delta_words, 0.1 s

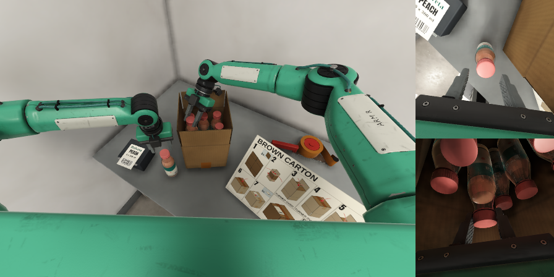R -70 557 468, -39 81 -44, 75 1 -66, 37. L -173 569 344, 1 100 0, 98 -1 18, 55. Base. Head 2 55. Camera 794, 0 83 56, 100 0 0

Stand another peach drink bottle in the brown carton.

R left 5 down 35 near 1 tipaway 0 close 37 L right 0 B500500500 E501500
